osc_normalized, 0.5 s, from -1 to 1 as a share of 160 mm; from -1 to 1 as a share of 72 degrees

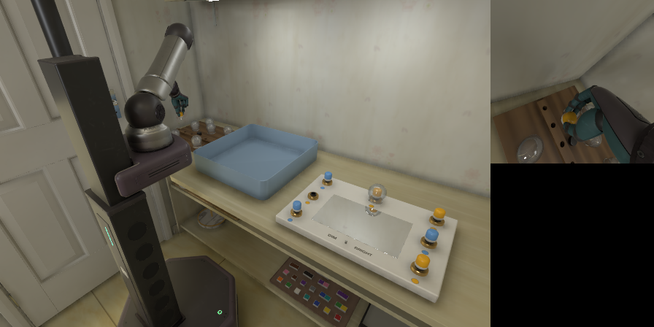R 502 492 140, 1 1 -100, 83 55 1, 18, tips 15 30 124, 24 61 125, 6 63 125, -10 43 56, -22 42 51. Base. Camera -306 -753 606, 63 60 -49, 66 -75 -5

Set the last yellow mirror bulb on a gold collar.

[-0.087, -0.749, 0.032, 0.002, 0.001, 0.124, 0.94, 0.000, 0.000, 0.000, 0.000, 0.000, 0.000, 0.000, 0.000, 0.000, 0.000, 0.000, 0.000, 0.000, 0.000, 0.000, 0.000, 0.000, 0.000]
